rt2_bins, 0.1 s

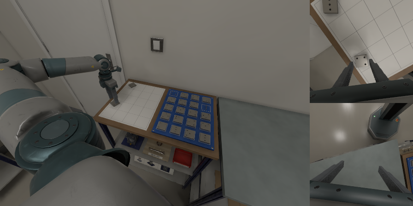R 519 -343 251, 0 0 -100, 0 100 0, 128. L 341 664 42, -1 0 -100, 1 -100 0, 58. Base. Head 44 44. Camera 113 58 578, 52 49 -70, 69 -72 0

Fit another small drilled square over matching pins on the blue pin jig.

0 128 128 128 128 128 128 0 128 128 123 128 128 128 139 128 128 128 128 128
